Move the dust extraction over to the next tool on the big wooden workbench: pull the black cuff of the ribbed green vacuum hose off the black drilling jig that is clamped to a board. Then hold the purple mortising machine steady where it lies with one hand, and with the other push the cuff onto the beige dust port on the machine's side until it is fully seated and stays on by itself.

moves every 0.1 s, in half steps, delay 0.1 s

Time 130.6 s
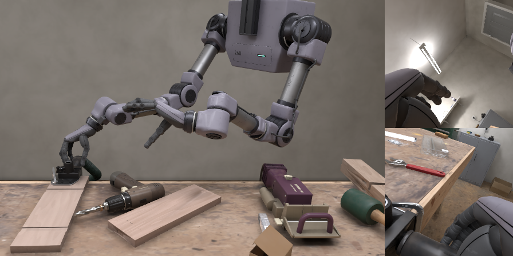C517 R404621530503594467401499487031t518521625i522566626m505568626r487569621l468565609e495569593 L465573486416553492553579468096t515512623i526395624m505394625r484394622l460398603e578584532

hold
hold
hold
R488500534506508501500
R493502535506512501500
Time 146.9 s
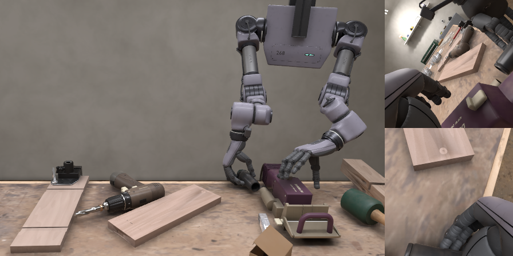C517 R553622511558580487419559504029t502520623i522560624m505568626r487573622l466576609e570567595 L584607478477591466596528509096t515512623i526395624m505394625r484394622l460398603e639559571

R517500497 L493538500
R509500499 L498520501
L503508501
hold
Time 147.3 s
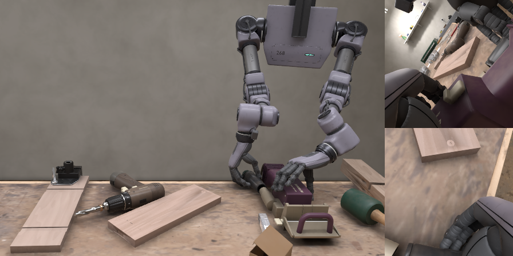C517 R556622510558580488420559505029t502520623i522560624m505568626r487573622l466576609e571566594 L581615478476591465595528509096t515512623i526393624m505394625r484394622l460398603e639556569

Li500502501
Li500503501
hold
hold
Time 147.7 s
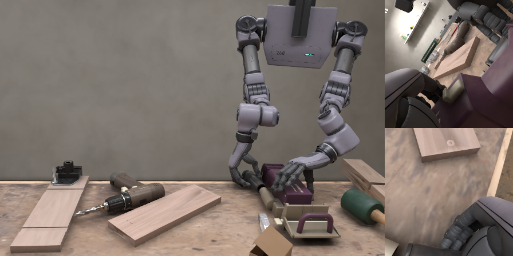C517 R556622510558580488420559505029t502520623i522560624m505568626r487573622l466576609e571566594 L582615478476591465595529509096t515512623i526393624m505394625r484394622l460398603e639557569

Li500503501
R503498501503500498500 Li500503501
hold
R503500498503502498500 Lt500497501i500502501m500503500r500503500l500502501
R504500495 Lt500496501i500501500m500505500r500505500l501503502
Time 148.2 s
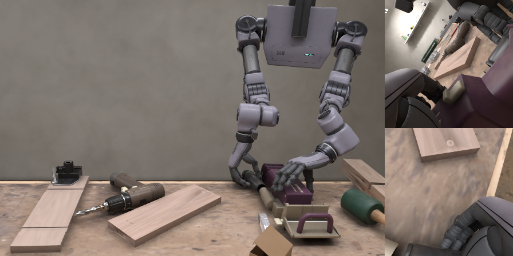C517 R556622510558580488419559505029t502520623i522560624m505568626r487573622l466576609e572566594 L581615478476590465595529509096t515512623i526394624m505394625r484394622l460398603e639557569

R505498492503502498500 Lt500496501m500505500r500505500
R506498491504502500500 Lt500495500m500505500r500505500l501502501
R505498492504502500500 Lt500494500m500505500r500505500l501504502
R502500496503502498500 Lt500495500m500505500r500500501l501504502
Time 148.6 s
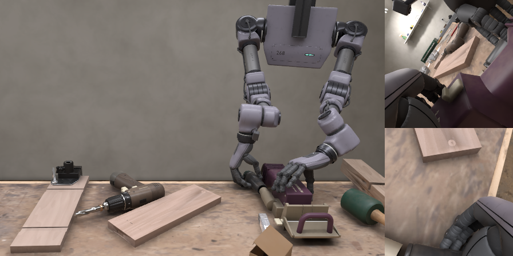C517 R557622509557581488419558507029t502520623i522560624m505568626r487573622l466576609e572565592 L582615478476591465595529510095t515507624i526394624m505399625r484399622l461402605e639557569

Lt500494500m500505500r500499500l501505502
Lt500494500m500501500
Lt500494500m500499500l501503501
Lt500494500m500499500l501503501
